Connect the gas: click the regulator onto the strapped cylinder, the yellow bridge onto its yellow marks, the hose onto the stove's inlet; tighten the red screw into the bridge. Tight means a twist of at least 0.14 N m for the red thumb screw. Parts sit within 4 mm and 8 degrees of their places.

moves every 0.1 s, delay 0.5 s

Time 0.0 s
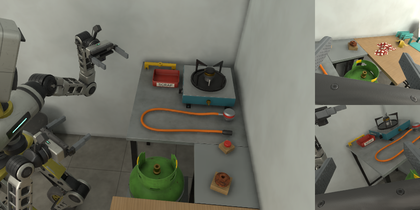C543 R434680416557507582582510443110e387741344 L460665492573507433433495426110e410733534

hold
R500498500 L500498500
R500493500e500493500 L500493500e500493500
R500486500e499486500 L500486500e500486499
R500480500e500480500 L500480500e500480500
R500475500e504476500 L500475500e501475503
R500475500e504476500 L500475500e501475503
R500477500e502478500 L500477500e501477501
R500479500e500479500 L500479500e500479500
R500480500e499480500 L500480500e500480499
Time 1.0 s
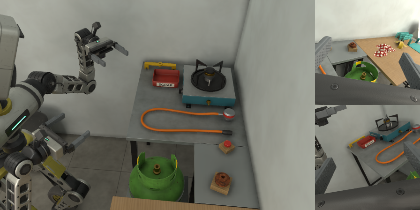C543 R434675416557507582582510443110e387738344 L461661492573507432433495426110e410729534

R500481500e498481500 L500481500e500481499
R500480500e500480500 L500480500e500480500
R500479500e500479500 L500480500e500480500
R500479500e500479500 L500480500e500480500
R500481500e499480500 L500481500e500481499
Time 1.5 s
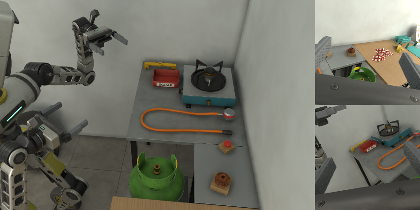C543 R434662416557507582581511443110e389725344 L461648492573507432433495426110e411716535

R500483500e497483500 L500483500e499483498
R500488500e493487500 L500487500e498487496
R500494500e495493500
R500499500
L500500500
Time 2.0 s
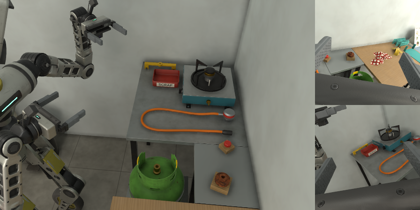C543 R434651416557507582582510443110e389714344 L461637492573507432433495426110e411705535

hold
hold
hold
B500500505
B500500515
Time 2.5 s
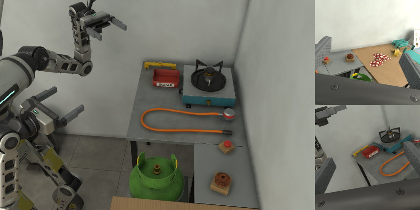C543 R434647416557507582582511443110e387708344 L461633492573507433433495426110e410700534

B500500527
L500500501 B500500538
R500500501 B500500548
L499500501 B500500557
B500500564
B500500570
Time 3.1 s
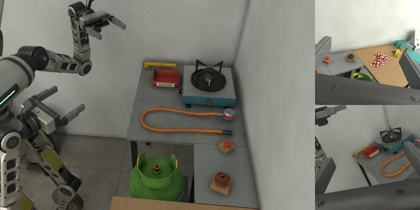C543 R434647418555507583583511445110e389708344 L459632494575507434434495425110e408700535

B500500575
B500500577
B500500577
B500500576
B500500573
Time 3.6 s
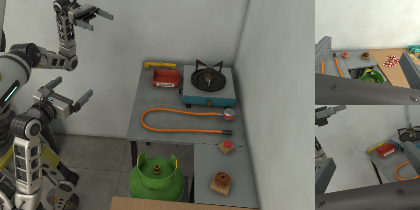C543 R436647434538507592592510461110e405708353 L445632514586507449450495414110e388700544

B500500568
B500500562
B500500554
B500500544
B500500534
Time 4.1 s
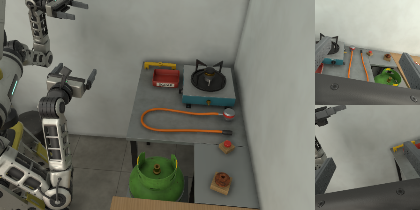C543 R432647458510507599599510489110e426708372 L418632537597507476477495403110e354700549

B500500523
L501500500 B500500512
R501500499 L502500500 B505500503
B516500500
L502500500 B531500500
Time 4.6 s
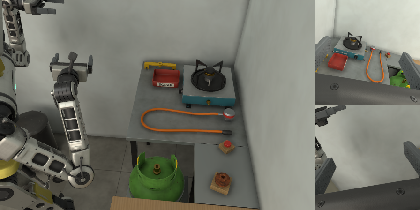C543 R424647475488507599599510512110e437708389 L393632549600507498499495400110e328700547

B545500501
B553500501
B556500501
B554500500
B546500500
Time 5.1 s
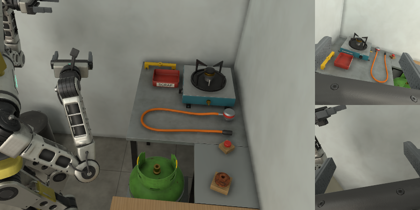C543 R424647479483507598598510516110e442708394 L390632552600507503503495400110e326700547

B534500501
B519500501
B505500498
B499500492
B498500483
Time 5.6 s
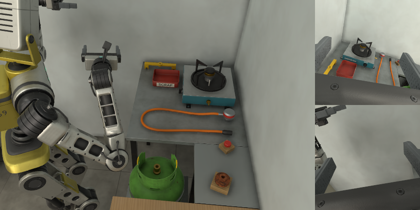C543 R450647491483507598598511516110e467708406 L416632564600507503504495400110e350700559

B499500474
L502501500 B500500464
R500500499 B501500456
B501500448
L501500500 B501500441
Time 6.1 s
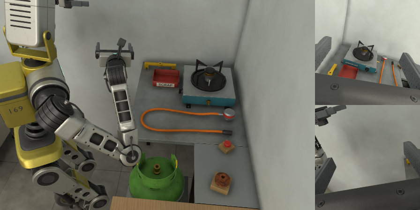C543 R459647495484507598598510516110e475708410 L425632568600507502503495400110e360700563

B500500435
B500500430
B500500426
B500500423
B500500420
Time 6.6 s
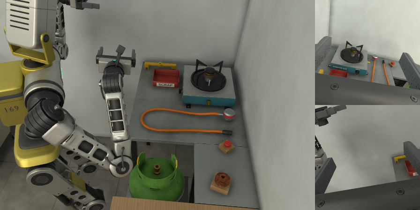C543 R465647484498507600599510501110e468708397 L442632561599507488488495401110e377700566

L500500499 B500500419
B500500420
B500500422
B500500424
B500500427
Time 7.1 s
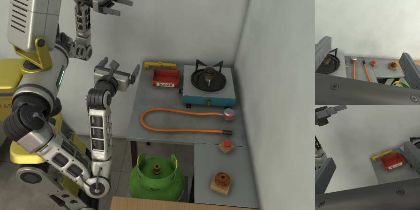C543 R471647462525507597596510474110e451708378 L470632542592507462462495408110e408700565

B500500432
B500500438
L500500501 B500500444
B500500451
B500500460
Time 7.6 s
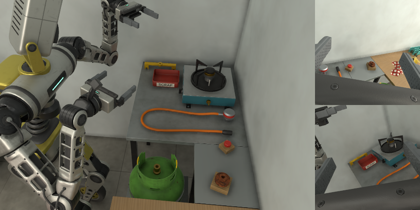C543 R471647437553507585584510447110e427708362 L494632513576507436436495423110e442700554

L499500501 B500500469
B500500477
B500500486
R500500501 L500500501
hold
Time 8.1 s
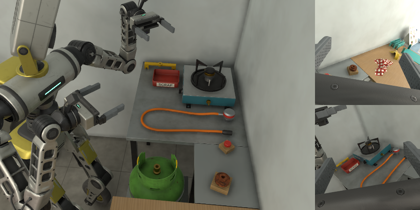C543 R465647418571507570570510429110e406708356 L506632488560507420420495440110e464700539

hold
hold
L508507502502497501470
L518515504504493503500
L528523506506489505500
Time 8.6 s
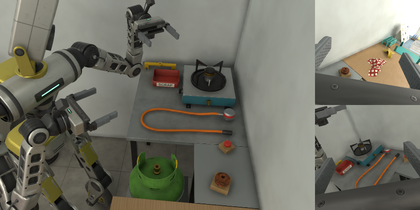C543 R463647413576507565564511424110e398708355 L508632479553507416416495446110e471700533

L534528507507487506500
L536532508508486507500
L537535509508485508500
L537537509508485508500
L536538509507485508500
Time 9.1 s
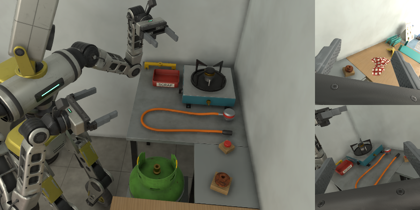C543 R463647413576507565564510424110e399708355 L512635480557511419419495442080e469700533

L536540509507485508500
L535541509506485508500
L535541509505485509500
L534542509505485509500
L534542509505485509500
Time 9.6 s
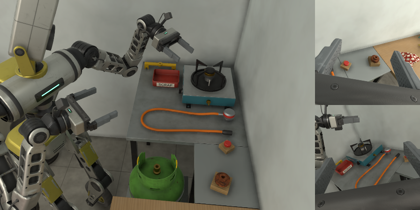C543 R463647413576507565564510424110e399708355 L532653484573530439437495422080e465702536

L534542509504486510500
L533542509503486510500
L532542509502486509500
L531543508502486509500
L530544507502486510500
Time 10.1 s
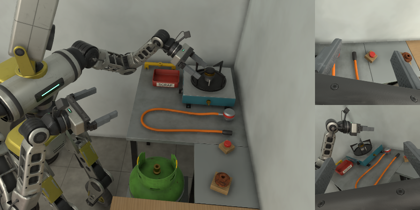C543 R463647413576507565564510424110e399708355 L551676489580548465462496408080e464700537

L529544506501487510500
L528544506500487509500e520496480
L527543506500488508500e521489485
L525540506500489507500e522485485
L520532505499491506500e518488484
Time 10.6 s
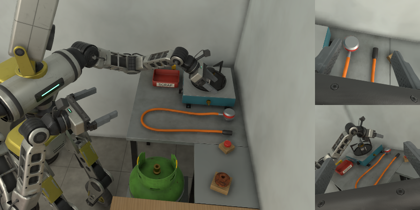C543 R463647413576507565564510424110e399708355 L569700494576564490488498401080e472698533

L514522503499493504500e514491486
L507511501499496502500
L502503500
hold
hold
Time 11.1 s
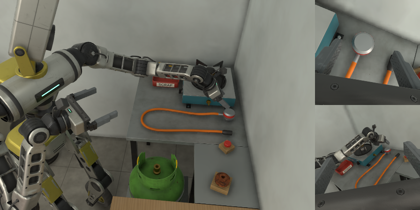C543 R463647413576507565564510424110e399708355 L584724498564576508511500401080e483694523

L503508500e502498499
L506517501e504497497
L508524502e505500491
L509527501e505503486
L508526501e505502487
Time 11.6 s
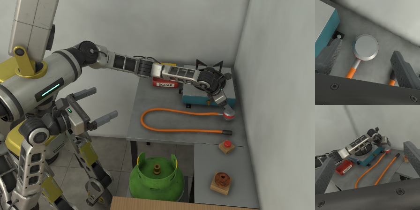C543 R463647413576507565564510424110e399708355 L587730499561579511518500402080e487692519

L507520501e506499489
L505516501e506498491
L504512501e505500491
L502507500
hold
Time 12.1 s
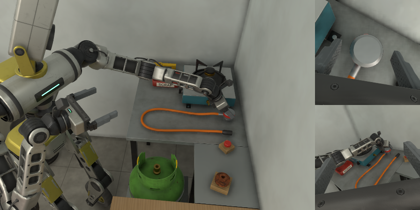C543 R463647413576507565564510424110e398708355 L591741499561579511518500402080e489692515

L500500501
L500500501500500500460
L500500500500500500460
L500500500500500500460
L500500500500500500490
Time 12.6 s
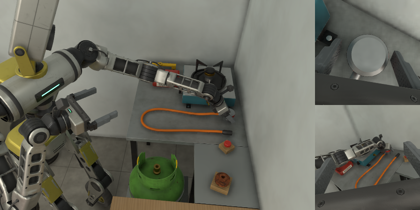C543 R463647413576507565564510424110e399708355 L593748500561579511518500402080e491692511

L500500500500500500490
L500500500500500500490
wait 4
L500488500
L500476499
L497467497500501500500
L492466492500504500500
L482473485500509500500
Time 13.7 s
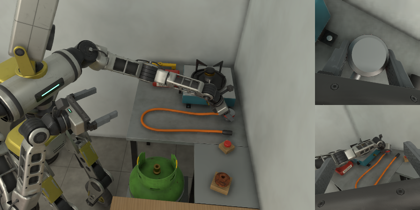C543 R463647413576507565564510424110e399708355 L593748500561579511518500402055e491692511

L472482476500514500500
L466489470500517500500
L464491468500518500500
L463493467500519500500
L463494467500519500500
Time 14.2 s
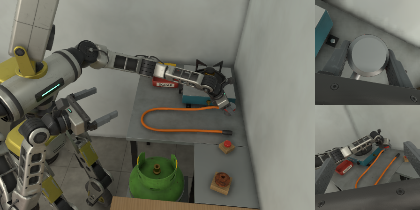C543 R463647413576507565564510424110e399708355 L591734497561579508514500401055e490689517

L463496468500518501500
L463498468500518501500
L463499468500519500500
L462500468499518500500
L462500468499518500500
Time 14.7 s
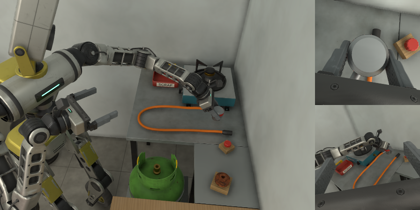C543 R463647413576507565564510424110e399708355 L572729481561578489481500402055e483686531

L462501468500518500500
L462501469500518500500
L462502469500518500500
L462503469500518500500
L461504469500518501500
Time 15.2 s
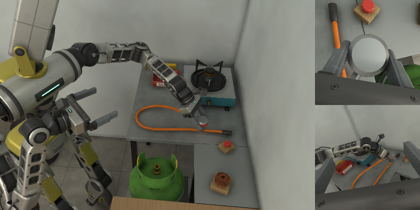C543 R463647413576507565564510424110e399708355 L551728463554578468449500414055e479683538

L461505469499518501500
L461507470499518500500
L461509470500518500500
L462511470500518500500
L465513472500517500500
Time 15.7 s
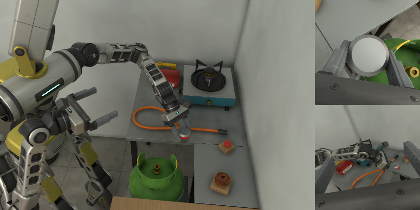C543 R463647413576507565564510424110e399708355 L531729446540578452423501436055e478684538

L469516477500514500500
L482518487500508500500
L493519495500503500500
L499512500500501500500
L500504501
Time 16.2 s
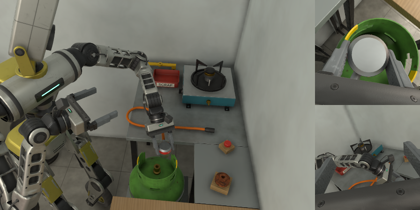C543 R463647413576507565564510424110e399708355 L509735429521578441406500466055e478692532

hold
hold
L502505499
L503512499499500500500
L502514499
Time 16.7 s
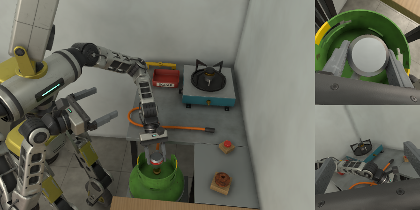C543 R463647413576507565564510424110e399708355 L503743424515578439403500477055e477698528

L501513500
L501514501
L501517500
L500513500
L500519500
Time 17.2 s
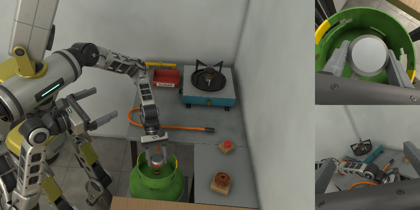C543 R463647413576507565564511424110e399708355 L504747424515578439403500477055e476699527

L501524500
L501528501
hold
hold
L500520502
